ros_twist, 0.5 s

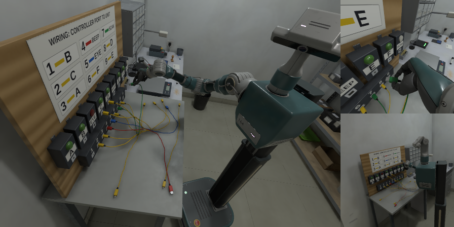R 479 -548 1021, 56 -3 -83, -6 -100 -1, 5, tips 15 32 124, 16 59 125, 7 45 62, -10 43 56, -22 42 51. Base. Camera 610 337 1562, -32 -69 -65, -94 30 15

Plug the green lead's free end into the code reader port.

twist: {linear: {x: -0.070, y: -0.202, z: -0.004}, angular: {x: -0.02, y: 0.01, z: -0.68}}
gripper: {position: 0.000}
thumb: {thumb_x: 0.000, thumb_y: 0.000, thumb_z: 0.000}
index: {index_x: 0.000, index_y: 0.000, index_z: 0.000}
middle: {middle_x: 0.000, middle_y: 0.000, middle_z: 0.000}
ring: {ring_x: 0.000, ring_y: 0.000, ring_z: 0.000}
little: {little_x: 0.000, little_y: 0.000, little_z: 0.000}
cmd_vel: {linear: {x: 0.000, y: 0.000}, angular: {z: 0.000}}
